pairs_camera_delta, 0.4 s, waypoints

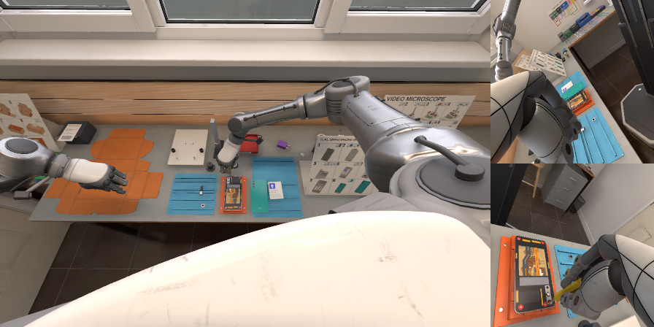R -72 25 810, -7 50 86, -60 67 -44, 4, tips 17 38 133, 26 58 135, 8 58 135, -11 38 70. L -407 88 589, 17 49 85, -99 8 15, 0, tips 23 -48 87, 19 -52 135, 6 -47 80, -11 -44 71. Base. Head -18 60. Camera 828, 0 -50 -87

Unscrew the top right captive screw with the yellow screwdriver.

R: position x=-2 y=+2 z=+1 rotation rx=+0.6 ry=-23.3 rz=-42.6 grip=-4 thumb thumb_x=+3 thumb_y=+17 thumb_z=-6 index index_x=-2 index_y=-9 index_z=-3 middle middle_x=-1 middle_y=-10 middle_z=-5 ring ring_x=+0 ring_y=+0 ring_z=+0 | L: position x=-1 y=+0 z=+0 thumb thumb_x=+0 thumb_y=+0 thumb_z=+0 index index_x=-1 index_y=+0 index_z=+0 middle middle_x=+0 middle_y=+0 middle_z=+0 ring ring_x=+0 ring_y=+0 ring_z=+0 | base forward=+0 left=+0 turn_left=+0.0 | head pan=+0.1 tilt=+0.0
